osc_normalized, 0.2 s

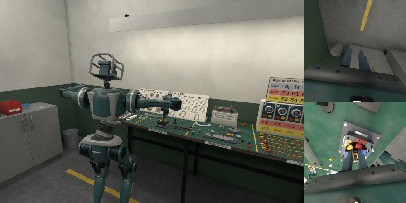R 369 -410 77, 8 18 -98, -95 -28 -13, 18. L 495 578 129, 10 24 -96, -96 29 -3, 22. Base. Camera -1150 -610 611, 95 20 -23, 21 -98 2

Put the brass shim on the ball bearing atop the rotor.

[0.000, 0.000, 0.000, 0.000, 0.000, 0.000, 0.83, 0.000, 0.000, 0.000, 0.000, 0.000, 0.000, 0.60, 0.000, 0.000, 0.000]
